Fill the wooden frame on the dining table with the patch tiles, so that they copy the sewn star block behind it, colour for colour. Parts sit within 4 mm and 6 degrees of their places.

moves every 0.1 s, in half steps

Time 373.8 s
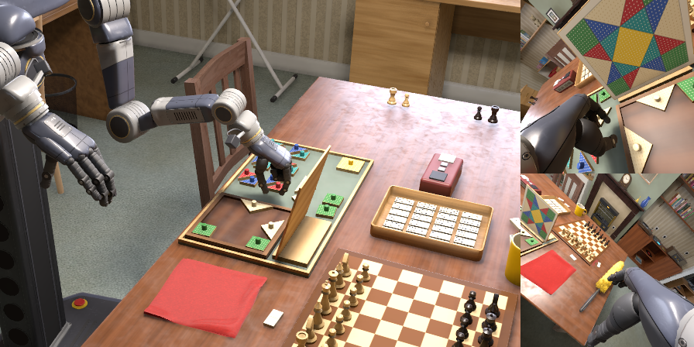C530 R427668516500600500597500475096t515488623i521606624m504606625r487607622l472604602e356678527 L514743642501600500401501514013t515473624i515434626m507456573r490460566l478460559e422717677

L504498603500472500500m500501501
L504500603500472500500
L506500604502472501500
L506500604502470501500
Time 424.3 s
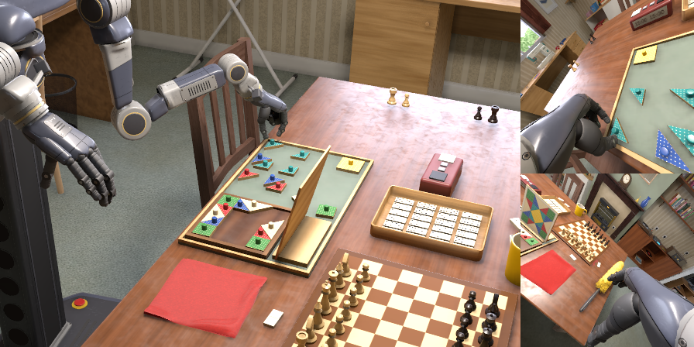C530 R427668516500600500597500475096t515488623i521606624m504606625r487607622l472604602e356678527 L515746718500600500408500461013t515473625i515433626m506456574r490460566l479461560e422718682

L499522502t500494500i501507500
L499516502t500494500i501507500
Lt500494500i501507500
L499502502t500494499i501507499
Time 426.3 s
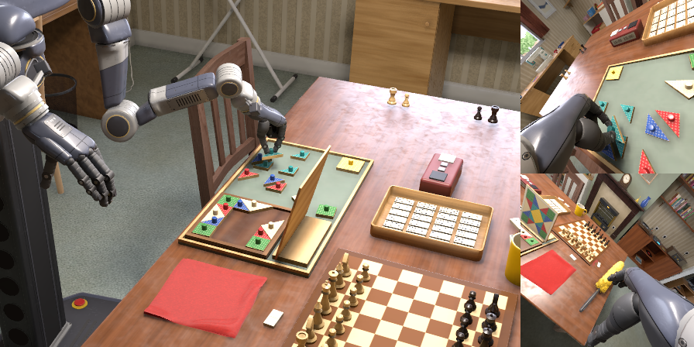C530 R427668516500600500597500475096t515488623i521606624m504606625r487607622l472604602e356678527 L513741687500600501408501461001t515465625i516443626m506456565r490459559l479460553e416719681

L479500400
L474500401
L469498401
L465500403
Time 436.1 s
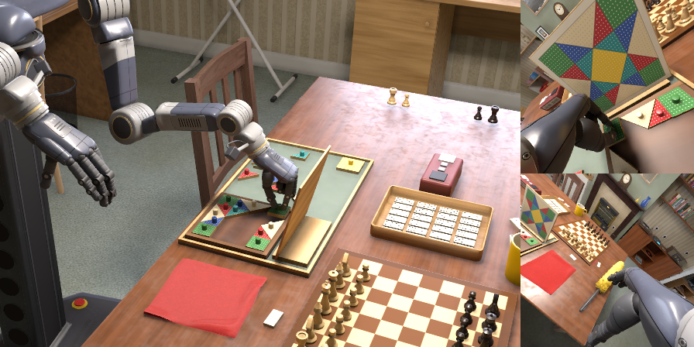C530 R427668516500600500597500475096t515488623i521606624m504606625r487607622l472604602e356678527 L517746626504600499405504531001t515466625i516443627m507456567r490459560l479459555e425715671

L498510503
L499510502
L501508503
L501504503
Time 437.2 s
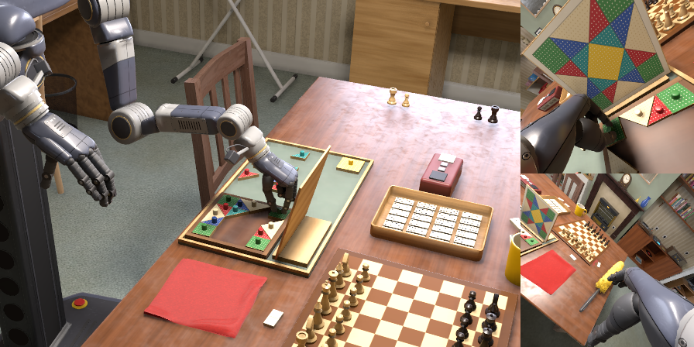C530 R427668516500600500597500475096t515488623i521606624m504606625r487607622l472604602e356678527 L518748626504600498405504532002t515466625i516443626m507456567r490459560l479459555e424716672

L499498502t500502500i500498500
Lt500504500i499495500
L499494502t500504500i499493500
L498482503t500509499i498485498m500501503r500500502l500500502
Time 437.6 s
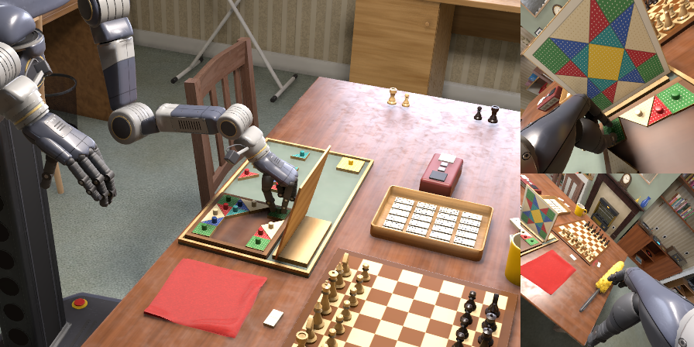C530 R427668516500600500597500475096t515488623i521606624m504606625r487607622l472604602e356678527 L518748626504600498405504532006t515470625i516442627m507456567r490459560l479459555e424716672

L499470504500498500500t500505499i499487499m500501505
L499476516500490500500t500501499i499491498m500500505
L500488533499480502500t500498500i500500499r500500502l500500502
L498496561501472503500m499500502e488504504
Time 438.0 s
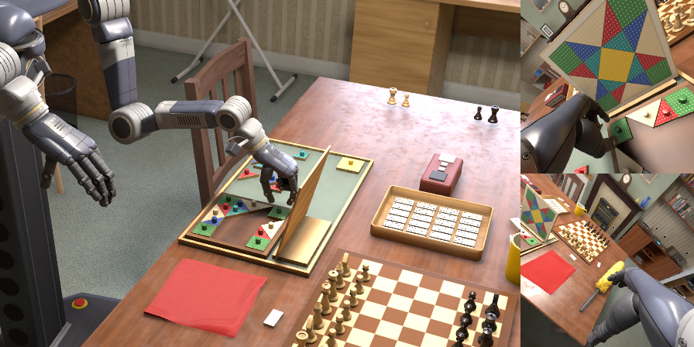C530 R427668516500600500597500475096t515488623i521606624m504606625r487607622l472604602e356678527 L518744630504600499403504524015t515474624i514431626m507456573r490459562l479459557e424716672

L499498585501466503500r500500502
L498500602501464503500r499500502l500501501
L499500607501464503500m500500501
L498508590501470503500l500501501
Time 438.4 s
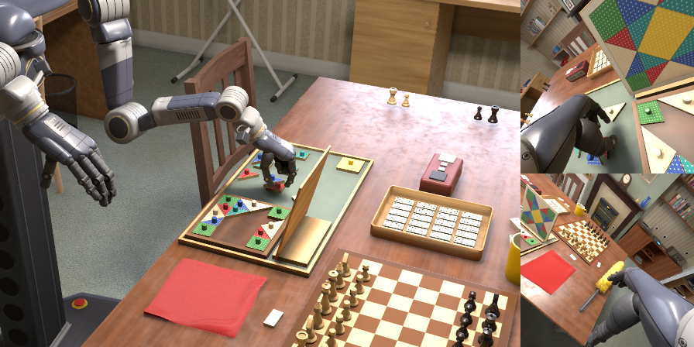C530 R427668516500600500597500475096t515488623i521606624m504606625r487607622l472604602e356678527 L517743647502600499400502501013t515473625i515433625m506457574r490459564l478460558e420717675

L498516568502476504500r500501501
L500512536502486501500l501500501
L500504512
L498500503500500500500
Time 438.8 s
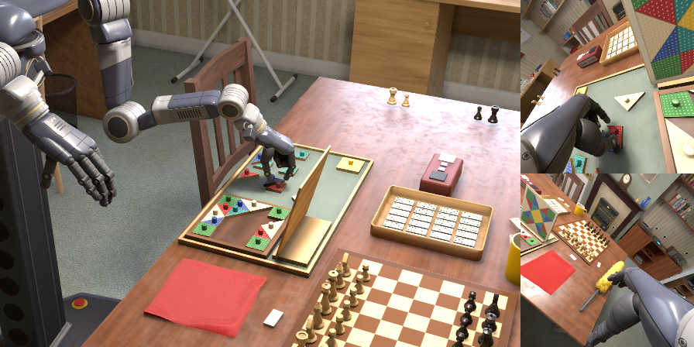C530 R427668516500600500597500475096t515488623i521606624m504606625r487607622l472604602e356678527 L517746659501600500401501487013t515473625i515433625m506457574r490460566l479461559e419718677

hold
L499500502t500495500i500505500
L501510503
L502520504t500495500i501505500
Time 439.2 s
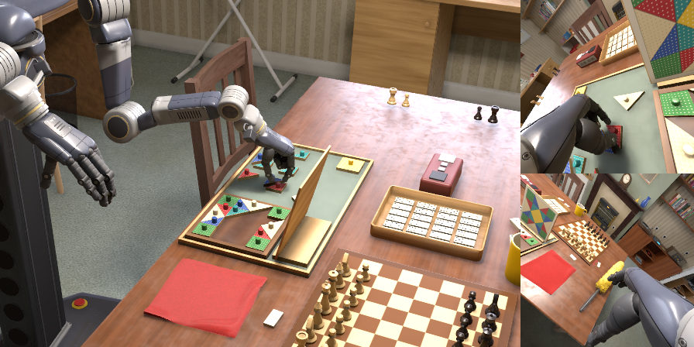C530 R427668516500600500597500475096t515488623i521606624m504606625r487607622l472604602e356678527 L517747659501600500401501487007t515469625i515437626m506457574r490460566l479461559e419718677

L499522504t500495500i501506500
L498516503t500495500i501505500
L499508502t500495500i500506500
Lt500499500i500502500
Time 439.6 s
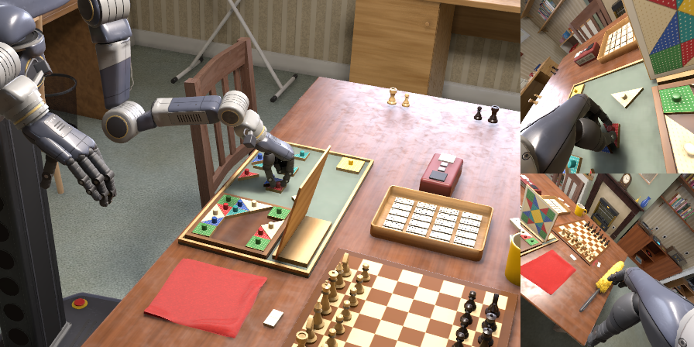C530 R427668516500600500597500475096t515488623i521606624m504606625r487607622l472604602e356678527 L518750659501600500401501487002t515466625i516441626m506457574r490460566l479461559e418718678

Lt501495498i501506498m500500499r500500499l500500499
Lt501493497i501507497m500500497r500500497l500500497
Lt501491497i501508497
Lm500500497r500500497
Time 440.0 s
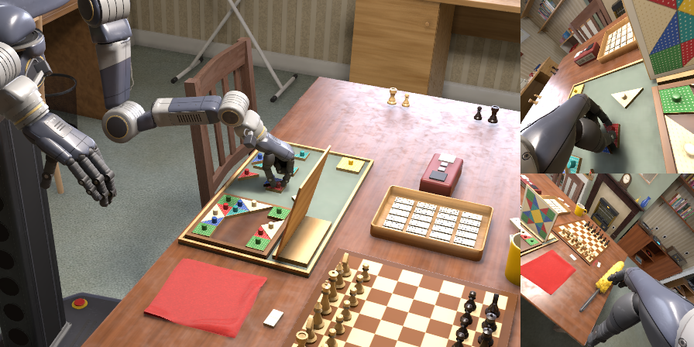C530 R427668516500600500597500475096t515488623i521606624m504606625r487607622l472604602e356678527 L518750659500600500401501487001t515465624i516442625m506457572r490460563l479460557e418718678

L499496502t500492498m500500497r500500497l501500498
L499484502m500500497l501499498
L497472501
L494464491t501492498m500500497r500499498l500499498
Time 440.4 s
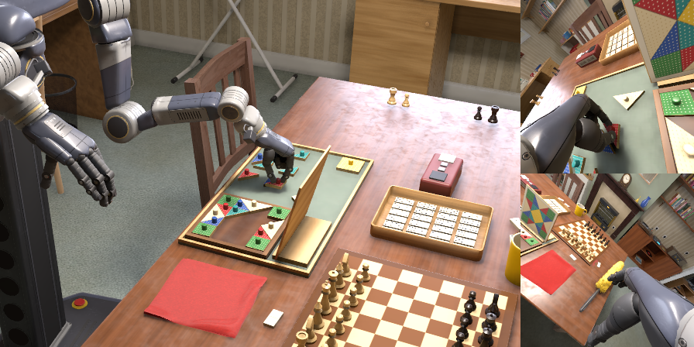C530 R427668516500600500597500475096t515488623i521606624m504606625r487607622l472604602e356678527 L517746659501600500401501487001t515465624i516442625m506456569r490460561l479460555e419718678

L492464476
L485470454
L476478434m500499498r500499498l500500499
L474488423
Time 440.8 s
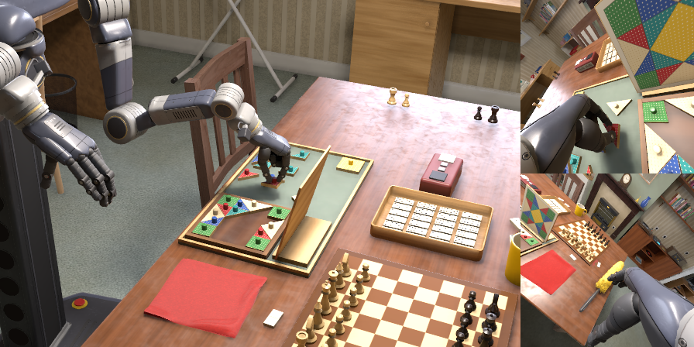C530 R427668516500600500597500475096t515488623i521606624m504606625r487607622l472604602e356678527 L514741647501600500401501487001t515465624i516442625m506456566r490459559l478459553e420717675

L473496418
L473500420499500502500
L474500430
L482504447
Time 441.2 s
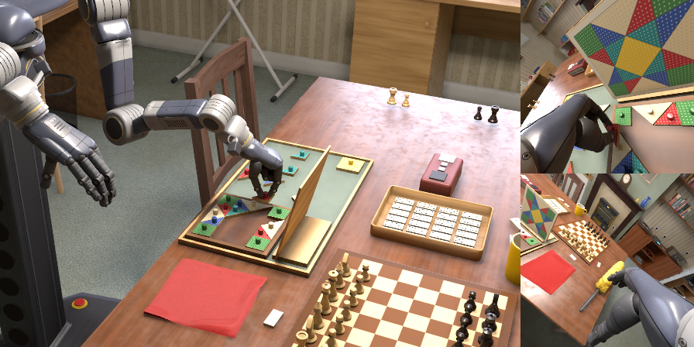C530 R427668516500600500597500475096t515488623i521606624m504606625r487607622l472604602e356678527 L509741632500600500401500487001t515465624i516442625m506455566r490458558l478459553e421716670

L488510468
L493518486e494498491
L497522498
L499516502
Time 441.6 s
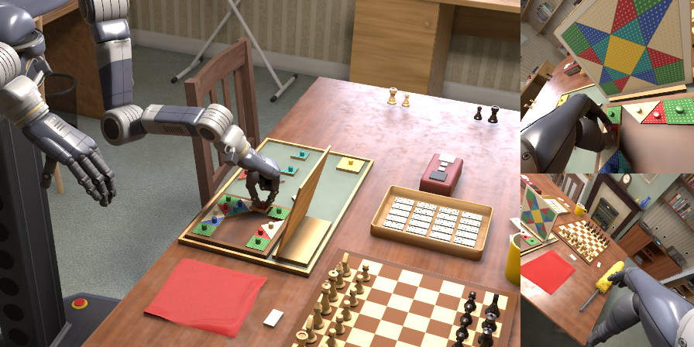C530 R427668516500600500597500475096t515488623i521606624m504606625r487607622l472604602e356678527 L507744627500600500401500487001t515465624i516442625m506455566r490458558l478459553e420716669

hold
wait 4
L499498504
hold
hold
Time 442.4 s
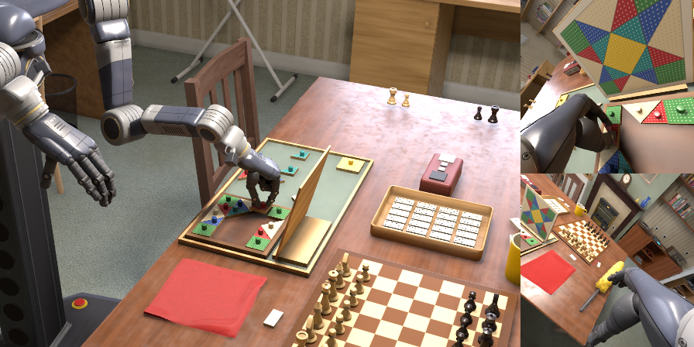C530 R427668516500600500597500475096t515488623i521606624m504606625r487607622l472604602e356678527 L508745627500600500401500487001t515465624i516442625m506455566r490458558l478459553e420716669

L499498502
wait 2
L499500502
L501502503
L501506503
L499508502
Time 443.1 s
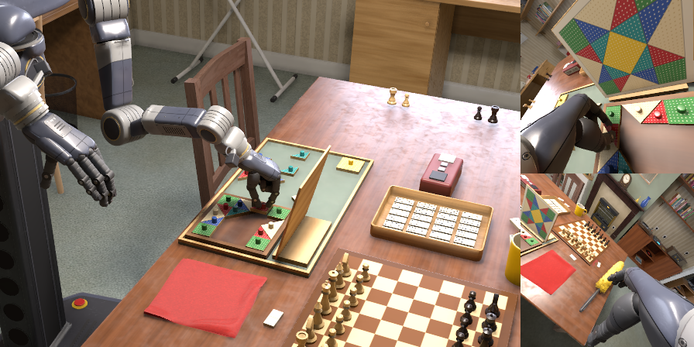C530 R427668516500600500597500475096t515488623i521606624m504606625r487607622l472604602e356678527 L508746627500600500401500487001t515465624i516442625m506455566r490458558l478459553e420716669

L499510502
L499510504
L503508507
L501504506
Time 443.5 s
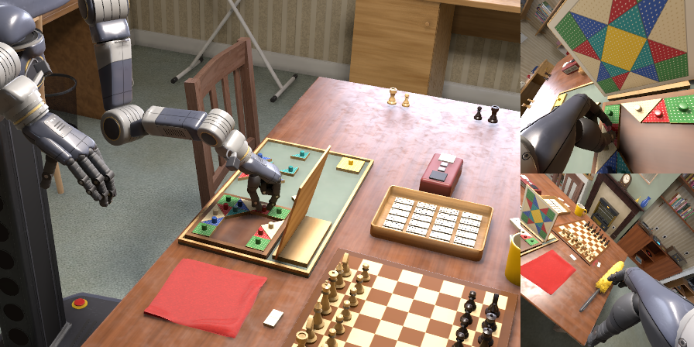C530 R427668516500600500597500475096t515488623i521606624m504606625r487607622l472604602e356678527 L508748628500600500401500487001t515465624i516442625m506455566r490458558l478459553e420716670

L501502503
L499500502
hold
hold
L499500502t501494499i501506499
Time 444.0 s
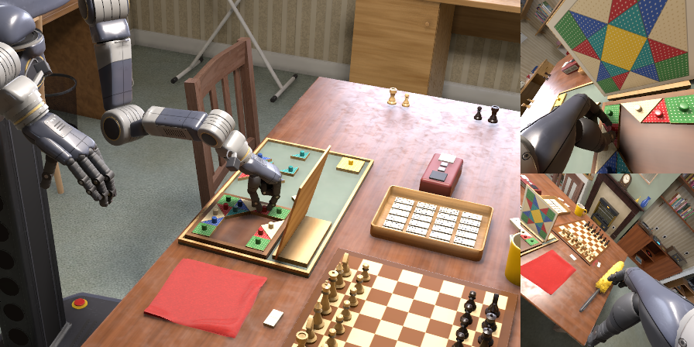C530 R427668516500600500597500475096t515488623i521606624m504606625r487607622l472604602e356678527 L508748628500600500401500487001t515465624i516442625m506455566r490458558l478459553e420716670

Lt500498500i500502500
Lt500501500i500499500
L499498502t500502499i500498499
Lt500503499i500497499
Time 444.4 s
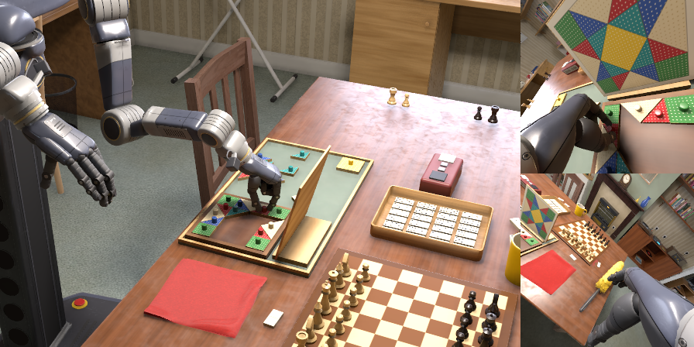C530 R427668516500600500597500475096t515488623i521606624m504606625r487607622l472604602e356678527 L508748628500600500401500487004t515467625i516441626m506455565r490458558l478459553e420716670

L499494502t500504500i499496500
L498480503t500506500i499493500m500500502r500501502l500501502
L499470504m500499504r500501504l501502503
L499476516m500501506l501502503
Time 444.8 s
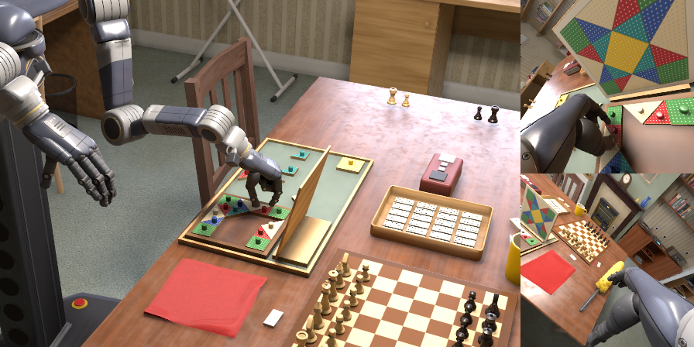C530 R427668516500600500597500475096t515488623i521606624m504606625r487607622l472604602e356678527 L508745628500600500401500487012t515472624i515435625m506455567r490459560l478460554e420716669

L497488534m500501505l501502503
L497496563m500500502r500500502l500500502
L496498586m500500502r500500502l500500502
L495498602m500500502r500500502
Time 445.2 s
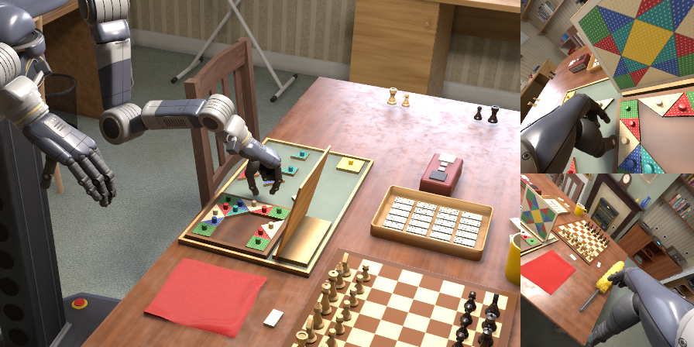C530 R427668516500600500597500475096t515488623i521606624m504606625r487607622l472604602e356678527 L508743640500600500401500487014t515473624i515433625m507456571r490460563l479461557e417718675

L495500609m500501503r500500502l500500502
L496500612r500500502
L495500609r500500502
L495500609
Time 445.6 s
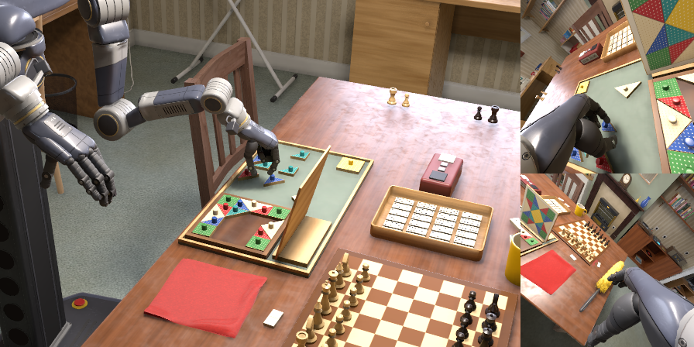C530 R427668516500600500597500475096t515488623i521606624m504606625r487607622l472604602e356678527 L507743664500600500401500487013t515473624i515433625m507457574r490460565l478462559e411720685

L496500612
L496498612
L495500607
L497508589
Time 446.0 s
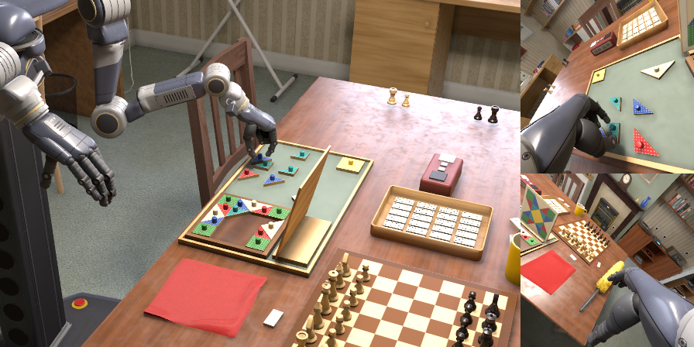C530 R427668516500600500597500475096t515488623i521606624m504606625r487607622l472604602e356678527 L506743688500600500401500487013t515473624i515433625m507457574r490460566l478462559e408720688

L497516567
L498512537
L498504513
hold
